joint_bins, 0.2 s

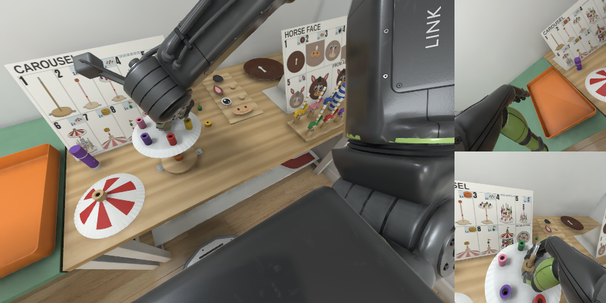R joints 140 16 -123 126 78 -68 153, 435 -39 185, 26 31 -92, 80 -60 2, 20, tips 15 30 124, 24 65 125, 6 65 125, -10 43 56, -22 41 51. L joints -33 85 83 107 92 -103 12, 330 483 301, -1 0 -100, -100 0 1, 96, tips 15 12 123, 21 -106 124, 4 -106 125, -13 -107 122, -28 -104 102. Torso joints 327. Base. Head -29 54. Camera 84 -33 486, 51 -28 -81, -48 -88 0

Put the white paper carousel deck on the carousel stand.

95 130 133 132 98 110 143 14 128 128 128 128 128 128 128 128 128 128 128 128 128 128 128 128 128 128 128 128 128 128 255 128 128 128 128 128 128 128 128 128 128 128 128 128 128 128 128 128 128 128 128 128
